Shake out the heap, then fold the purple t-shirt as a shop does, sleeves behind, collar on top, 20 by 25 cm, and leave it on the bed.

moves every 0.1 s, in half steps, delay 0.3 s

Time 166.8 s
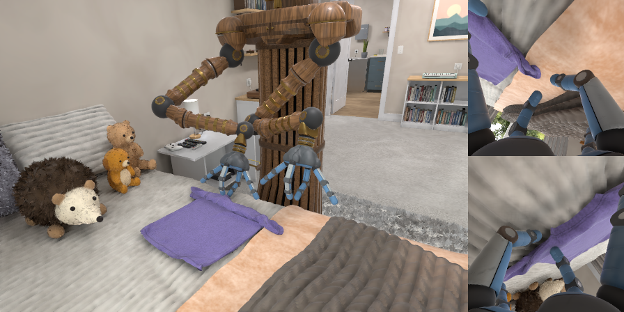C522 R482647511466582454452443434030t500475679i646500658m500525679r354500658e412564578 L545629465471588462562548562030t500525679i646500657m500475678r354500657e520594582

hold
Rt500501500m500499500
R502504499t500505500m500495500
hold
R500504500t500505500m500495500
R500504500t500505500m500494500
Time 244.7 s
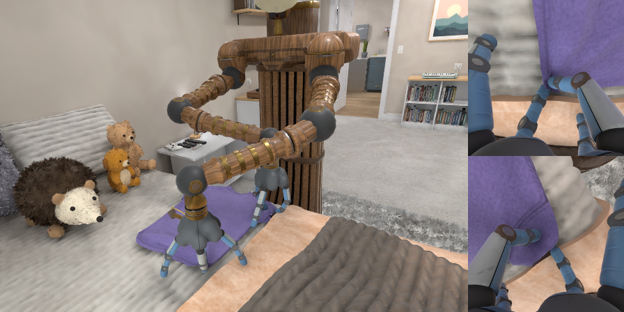C522 R526650479500600500584500445034t500473679i643500660m500527679r354500658e441561535 L467649406500600500488500599000t500519678i616500677m500499678r384500677e559561454

R499502503m500495500
R499504503t500505500m500495500
Rt500505500m500495500
R501504502t500503500m500495500
Rt500499500m500495500
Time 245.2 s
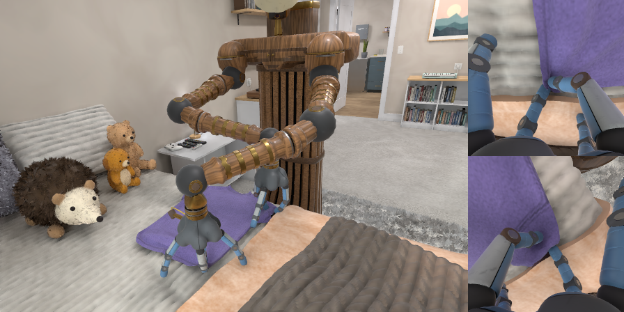C522 R526650479500600500584500445021t500479679i642500661m500520679r354500658e441561535 L467649406500600500488500599000t500519678i616500677m500499678r384500677e559561454

R501504502500500500500m500494500
Rm500494500
Rm500494499
Rm500493499
R499504503m500493501
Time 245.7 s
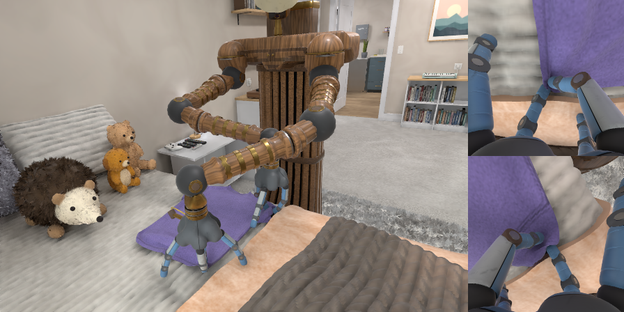C522 R526650479500600500584501445013t500481679i642500661m500513680r354500658e441561535 L467649406500600500488500599000t500519678i616500677m500499678r384500677e559561454

Rm500494501
Rt500501500m500494500
Rt500506497i502500498m500492494r501500501
Rt500511495i498500501m500486490r505500504
R499504503t500514493i494500505m500483487r509500508
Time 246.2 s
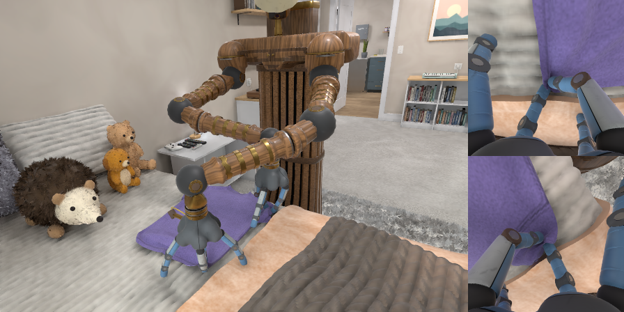C522 R526650479500600500584500446005t500480679i642500661m500505681r354500658e441561535 L467649406500600500488500599000t500519678i616500677m500499678r384500677e559561454

Rt500512494i493500505m500483489
Ri494500504r508500506
Ri496500503r508500506
Ri499500501r508500506
R499504503r508500505
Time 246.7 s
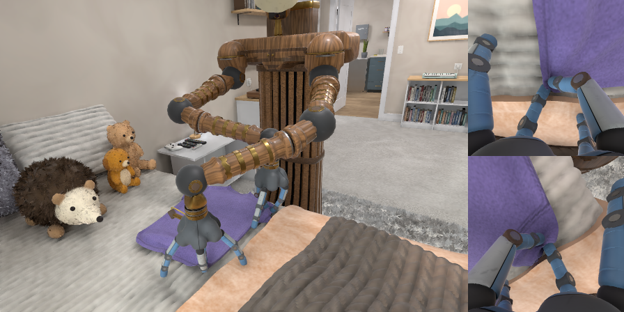C522 R526650479500600500584500445001t500483678i631500670m500504679r363500665e441561535 L467649406500600500488500599000t500519678i616500677m500499678r384500677e559561454

Rr504500503
hold
Ri499500500r502500501
Rr500500499
hold
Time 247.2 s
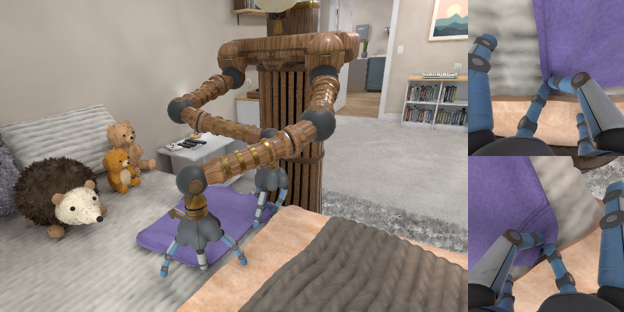C522 R526650479500600500584500445001t500483678i630500671m500504679r372500672e441561535 L467649406500600500488500599000t500519678i616500677m500499678r384500677e559561454

Ri496500502
Ri493500504
hold
Ri494500503
hold
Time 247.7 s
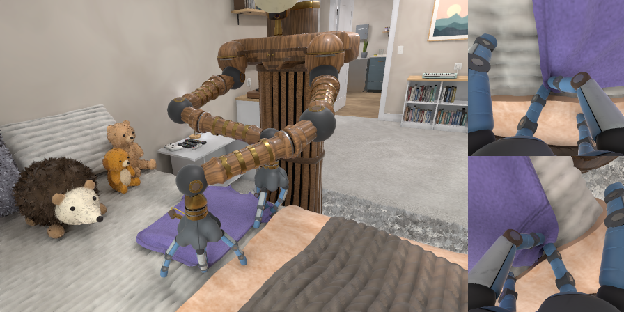C522 R526650479500600500584500445001t500483678i627500672m500504679r377500675e441561535 L467649406500600500488500599000t500519678i616500677m500499678r384500677e559561454

Ri497500501
Ri497500501
Ri497500501
Ri497500501
hold
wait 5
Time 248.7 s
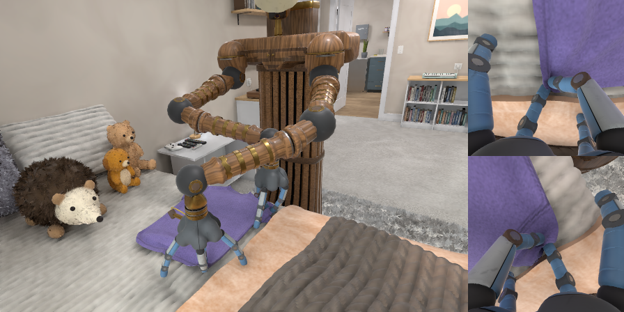C522 R526650479500600500584500445001t500483678i615500677m500504679r377500675e441561535 L467649406500600500488500599000t500519678i616500677m500499678r384500677e559561454

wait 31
R499496503 L499496503500496500500
R498488504 L499492503500494500500
R494478506 L499490506500490500500
R491470508 L497488507500486500500
R487466509500498500500 L496486505498484501500
R485464510499498498500e479472509 L494484506498484501500
R480466513499498498500 L494484509500482500500
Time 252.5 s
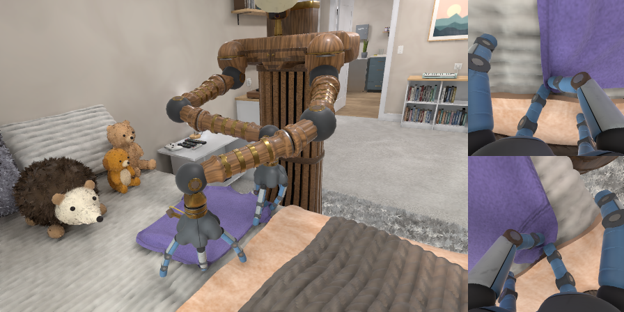C522 R525647480500600500584500445001t500483678i615500677m500504679r377500675e440560535 L467647407500600500482500598000t500519678i616500677m500499678r384500677e559560453

R478468517498498497500 L492484510500482500500
R473470518498500497500 L491486511500482500500
R470472520498500497500 L487486513500480500500e479486504
R468476521499500496500 L486488514499480498500
R467482522498500494500 L486490514499480498500
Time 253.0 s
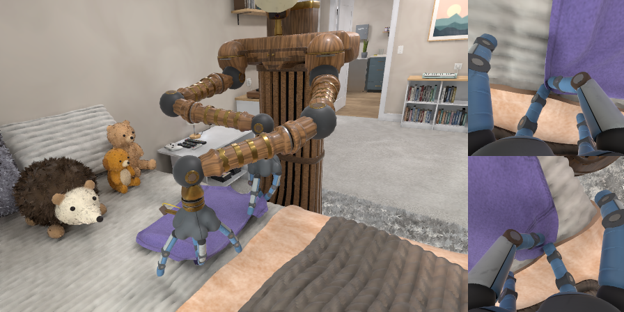C522 R520637483502600498585498447001t500483678i615500677m500504679r377500675e433554539 L465643408500600500465500594000t500519678i616500677m500499678r384500677e559558453

R465486523497500495500 L484494516499478498500
R466490525498500497500 L484496516498478497500
R469494523498500497500e468492531 L486496514497480495500
R472496519498500497500 L487496513495484496500
R477498516499500496500 L489498512496488498500
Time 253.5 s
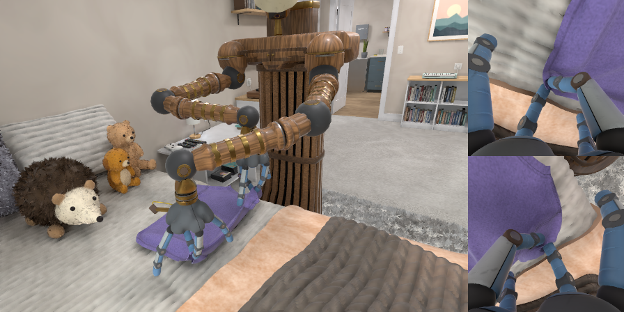C522 R511631488506600496584493447001t500483678i615500677m500504679r377500675e422552548 L461640411501600499447501585000t500519678i616500677m500499678r384500677e556556454

R484500513 L493500507499490498500
R493500507
R498500504 L499500503
hold
hold
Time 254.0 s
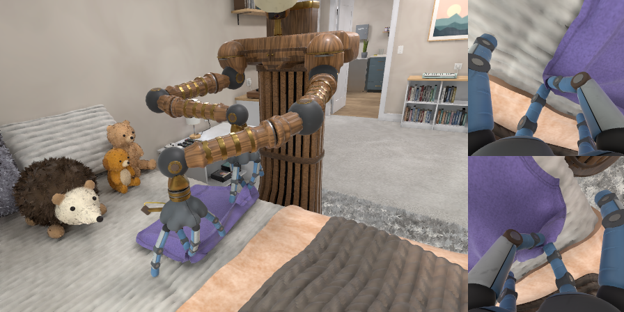C522 R505630492509599495584489447001t500484678i615500677m500504679r377500675e414552555 L458639413504600497436505577000t500519678i616500677m501499678r384500677e551555456

hold
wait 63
R494504506497500499500 L497502507499496498500
R488508511 L494502509498492497500
R480510513498500497500 L488504511496488498500
R477514516498500497500 L486506512495486496500
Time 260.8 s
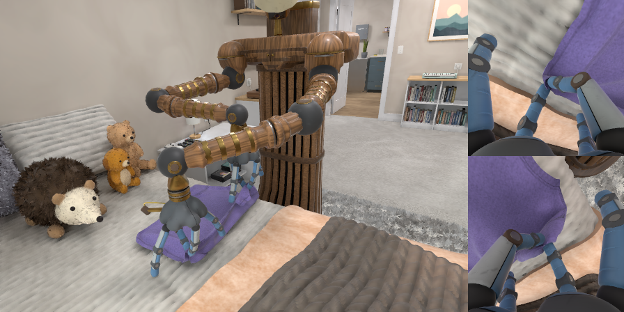C522 R505630492509599495584490447001t500484678i615500677m500504679r377500675e414552556 L458639413504600497436505577000t500519678i616500677m501499678r384500677e551555456

R473518520498500497500 L484508516495484496500
R471522522498500497500e472510540 L482508517494482494500
R472526519497500495500e477508537 L483510514494482494500
R473526518e476518540 L483512514494484494500
R475530517498500497500e479522538 L487514513494486494500
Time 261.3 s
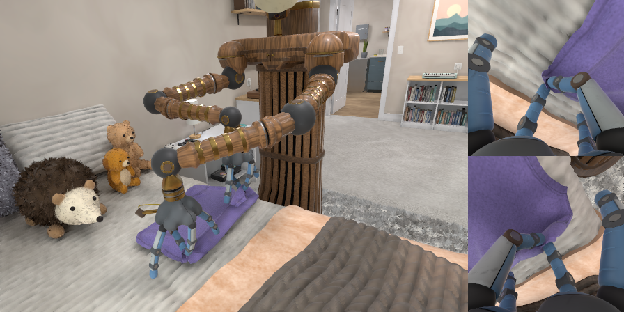C522 R499633496512599493584486447001t500484678i615500677m500504679r377500675e408555563 L454641416508600495428509569000t500519678i616500677m501499678r384500677e545556459

R478532514497500495500e481518537 L487512513492488496500
R483530514 L488512511492490496500
R486528512499502498500 L489512509495492496500
R489524509497502499500 L496510508496492498500
R492518506497500499500 L498508504496494498500
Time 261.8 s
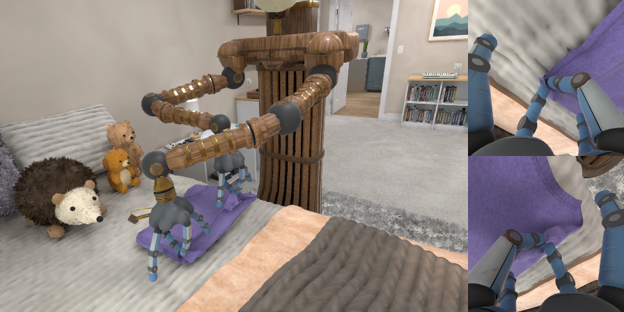C522 R492641500516598490583481448001t500484678i615500677m500504679r377500675e402560574 L450644419514599491419517556000t500518678i616500677m501499678r384500677e536557464

L499504503
R501504502
R501502502500500500500
hold
R503500501
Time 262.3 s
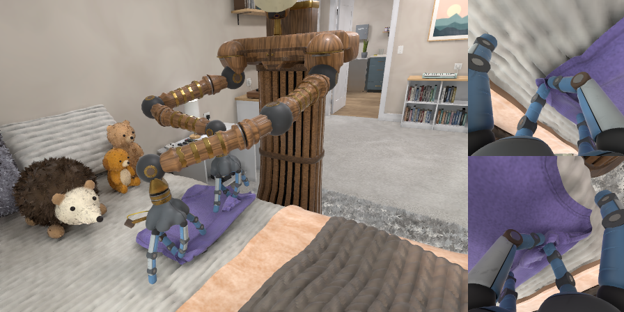C522 R489646502517598489583479448001t500484678i615500677m500504679r377500675e400564578 L448647420518598489416521550000t500518678i616500677m501499678r384500677e530558468

hold
hold
R504502499 L504500502
hold
R503500501
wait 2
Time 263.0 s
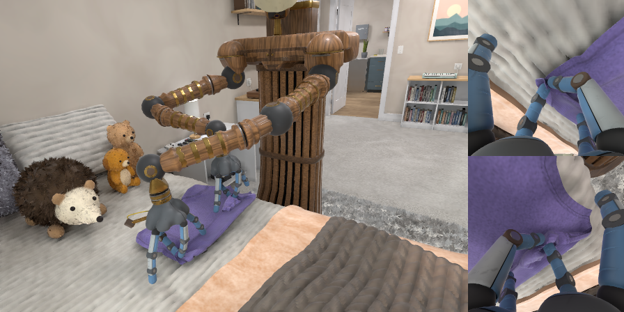C522 R489646502517598489583479448001t500484678i615500677m500504679r377500675e400564578 L448647420518598489416521550000t500518678i616500677m501499678r384500677e531558468

hold
Rt500509495i503500499m500485490r492500495 L502498503t500492495i503500499m499513492r497500499
R499500503t500501498i514500493m500500496 L501498504t500498498i514500492m499498498r486500493
R498498504t500493500i526500484m500517499r484500489 L499498503t500506500i517500491m499478502r479500488
R498498504t500489501i522500486m500522500r480500485 L499498506t500508502i521500487m499474502r483500490
R498500504t500489502i516500489m500523501 L499496506t500509503i519500487m499475501r484500489
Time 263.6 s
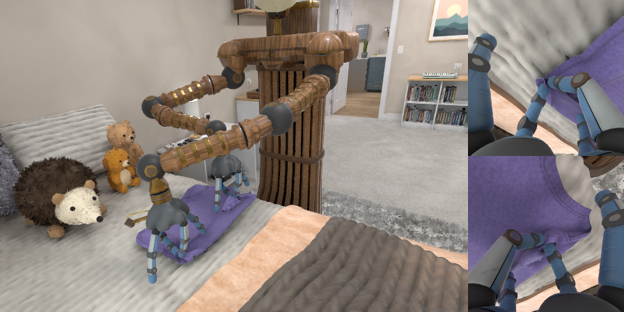C522 R489646502517598489583479448001t500484678i617500677m500504679r375500674e401564578 L448646420518598489416521550000t500519677i617500676m501499678r383500676e531558468

R498500504t500495501i510500492m500513501r491500492 Lt500504501i513500490m500487500r487500490
Rm500505501r495500496 Li508500493m500496500
Rr496500496
hold
Rr498500498 Li503500498
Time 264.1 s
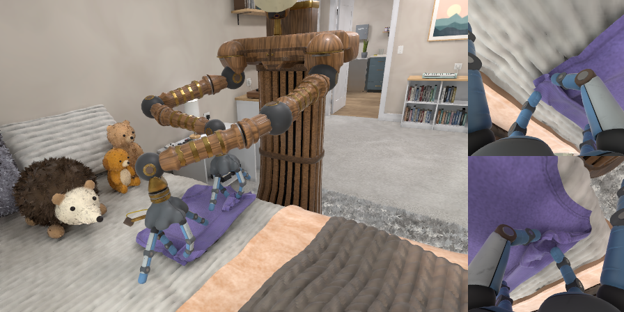C522 R488645502517598489583479448034t500473679i645500659m500527678r358500661e400563579 L447646421518598489416521550034t500527679i644500659m500473679r357500660e530558468

hold
Li502500498
hold
hold
hold
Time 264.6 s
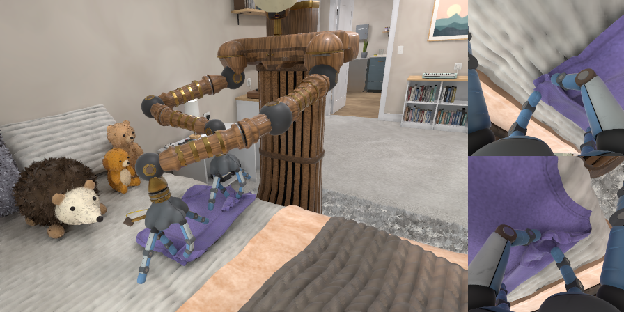C522 R488645502517598489583479448035t500473679i645500659m500527679r354500657e400563579 L447646421518598489416521550034t500527678i646500658m500473679r354500658e530558468

R501478502 L499482503
R499456503 L499462506
R490438507503500505500e494450492 L502444506503500505500e508464490
R479432509507500510500e495434489 L510436508507502507500
R463438513509500513500 L526438514508502512500
R445452518512502514500 L542450523510502515500
R433464518512502514500 L554458527513502516500
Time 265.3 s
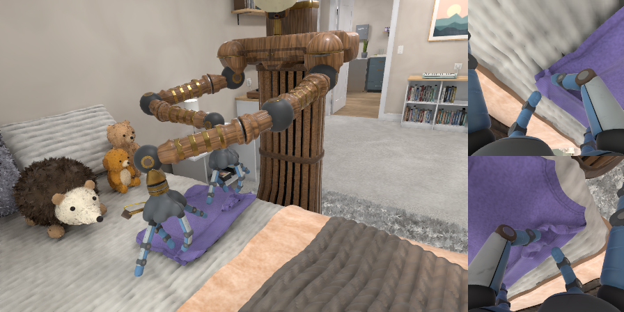C522 R487636503516598489583481447034t500473679i645500659m500527679r354500657e399558579 L446638422516598489416519551034t500527678i646500658m500473679r354500658e532554466

R430476520509500513500 L556466530512502514500
R438486519507500510500e486466526 L550480529509502511500
R451494516506500508500e489472517 L540488524509502506500e551498483
R472500509 L522496512
L507500503
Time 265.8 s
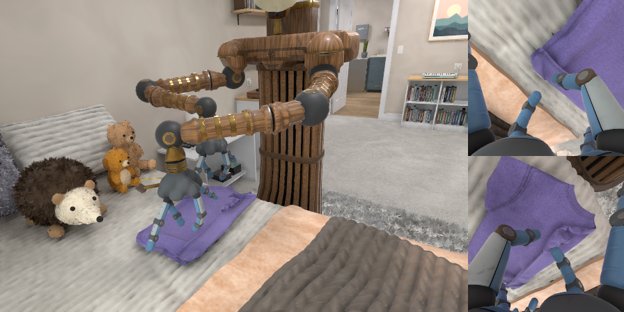C522 R471624508504600497584496446034t500473679i645500659m500527679r354500657e396544583 L457624428503600496416504554034t500527678i646500658m500473679r354500658e557548453

R500502500
hold
B500500499
L502500503 B500500490
B500500473
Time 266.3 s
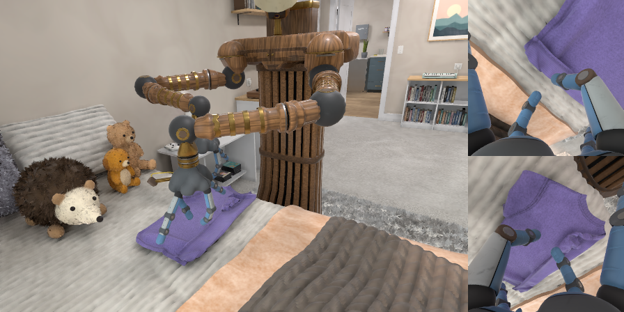C522 R464623510500600500584500446034t500473679i645500659m500527679r354500657e394541586 L462623431500600500416500555034t500527678i646500658m500473679r354500658e564548450

B500500456
B500500446
B500500444
B500500449
B500500461
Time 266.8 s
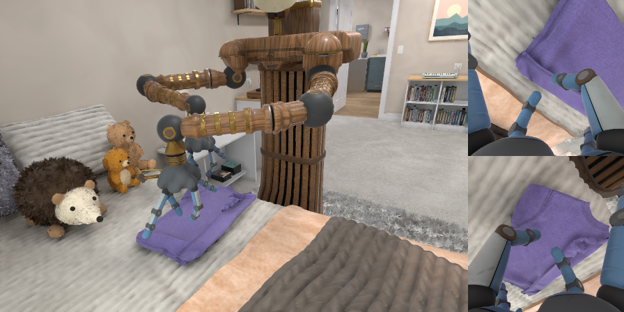C522 R456623517500600500580500439034t500473679i645500659m500527679r354500657e393540599 L448623439500600501421500561034t500527678i646500658m500473679r354500658e552548450

B500500479
hold
hold
hold
hold
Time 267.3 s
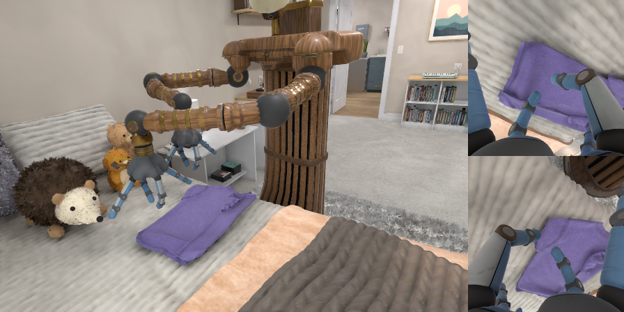C522 R442623535500600499569499427034t500473679i645500659m500527679r354500657e393541626 L421623459501600500432501573034t500527678i646500658m500473679r354500658e526548454

L499500503
R503504501500496500500 L491504501500496500500
R504510499500492500500 L483510499500492500500
R505516497500488500500 L473516499500488500500
R505522497500486500500 L466520496498484501500
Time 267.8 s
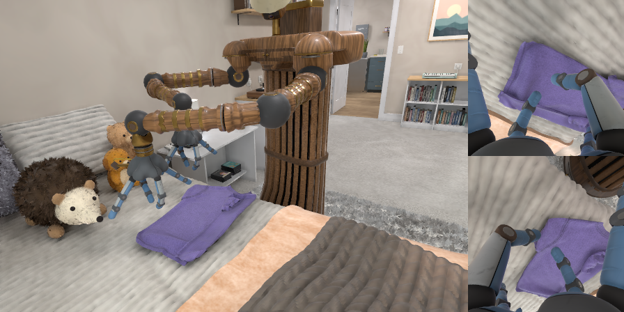C522 R442623535500600500569500427034t500473679i645500659m500527679r354500657e393541626 L422623459501600500432500573034t500527678i646500658m500473679r354500658e526548454

R505530497500482500500 L463526498498482501500
R505536497500480500500 L465534497498480501500
R505540497500480500500 L470540498498480501500
R504544499498482501500e503516491 L477544498498480501500
R504550499498488501500e503522493 L484550501
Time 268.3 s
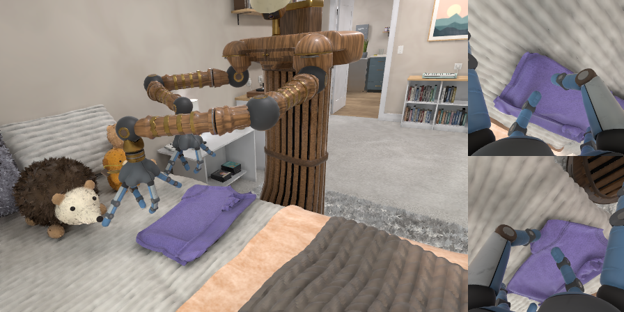C522 R443628534500600500577500437034t500473679i645500659m500527679r354500657e394544624 L413627458501600501423500564034t500527678i646500658m500473679r354500658e517551459

R504556499e503526493 L491556501499496503500
R503554501 L496554501
R503546501 L499546498e486514514
R503536501 L501538502498500501500e487512513
R501526502 L501526502
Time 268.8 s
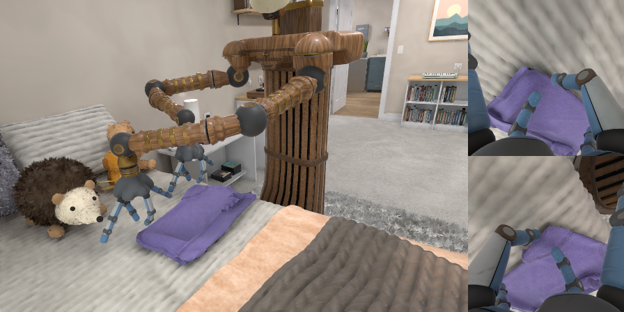C522 R444641533500600500585500448034t500473679i645500659m500527679r354500657e394550622 L407641458501600501415500552034t500527678i646500658m500473679r354500658e510558466

R504514502 L501514502
R503506501
hold
hold
hold
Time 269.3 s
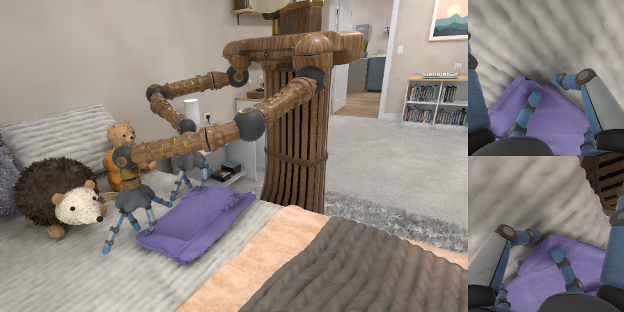C522 R444650533500600500585500447034t500473679i645500659m500527679r354500657e395555621 L406650457500600500415500552034t500527678i646500658m500473679r354500658e509562468

hold
R501500502m499500500
R499500503 L501502502
hold
hold
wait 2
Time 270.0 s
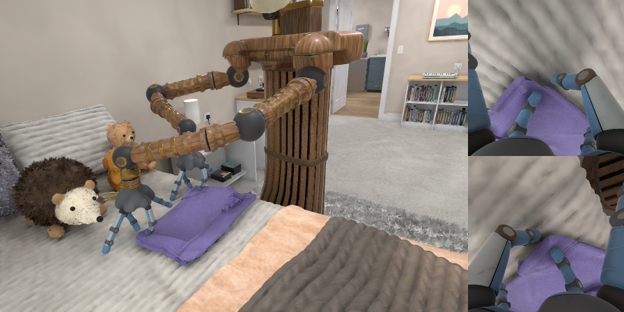C522 R444650533500600500585500447034t500473679i645500659m500527679r354500657e395556622 L406650457500600500415500552034t500527678i646500658m500473679r354500658e509562468

L503502501
R500504500 L503504501
hold
R503502501m501500500
L501504502
hold
R501504502 L502504503
hold
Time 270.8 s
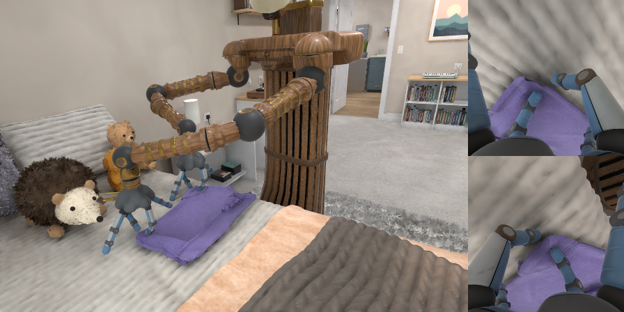C522 R444650533500600500585500447034t500473679i645500659m500527679r354500657e395556622 L406650457500600500415500552033t500527678i646500658m500473679r354500658e509562468

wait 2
Rt500505500i501500499m500495500 Lt500496500m500505500
hold
Lt500496500m500505500
Rt500505500m500494500 Lt500496501m500506500
L501504502t500496501m500506500
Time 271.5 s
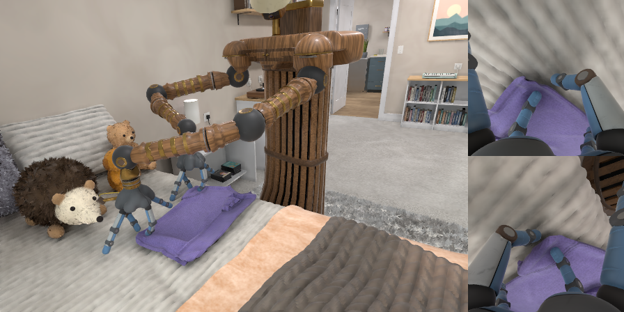C522 R444650533500600500585500447031t500475679i645500659m500526679r354500657e395556622 L406650457500600500415501552031t500525679i646500658m500474679r354500658e509562468

Rt500505500m500494500 Lt500495500m500501500
R498506501t500505500m500499499 Lt500494499m500499499
Rt500505500 Lt500494499
Rt500505500 Lt500495500
Rt500505500 Lt500496500
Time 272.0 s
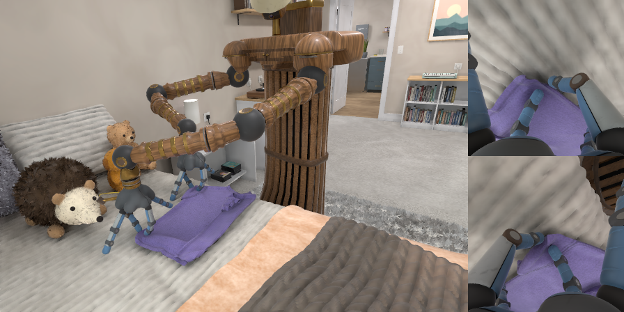C522 R444650533500600500585499448018t500482679i644500659m500520680r354500657e395556622 L406650457500600500415501552019t500518679i646500658m500479679r354500658e509562468

Rt500505500 Lt500496500
Rt500505500 Lt500495500
Rt500505500 Lt500495500
Rt500505500 Lt500495500
R501504502t500506501 L501504502t500495500
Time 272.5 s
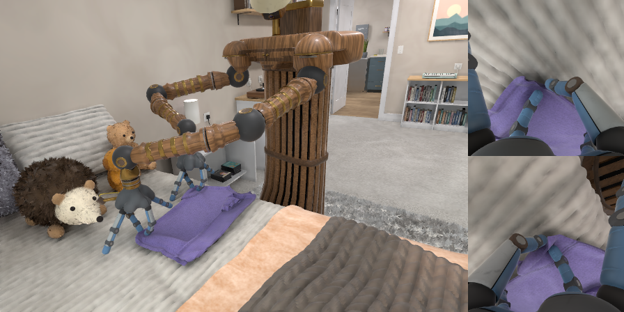C522 R444650533501600500585499447012t500490679i644500659m500521679r354500657e395556622 L406650457500600500415500552013t500511679i646500658m500478678r354500658e509562468

Rt500506500m500497499 Lt500495501
Rt500507495i499500500m500489495r505500504 Lt500495498i499500501m500506498r501500501
Rt500510491i495500504m500482491r507500506 Lt500492494i493500506m500513494r505500504
Rt500510491i492500507m500481490r508500506 Lt500489491m500519490r509500507
Ri493500506r508500506 Li492500506m500516492r508500507
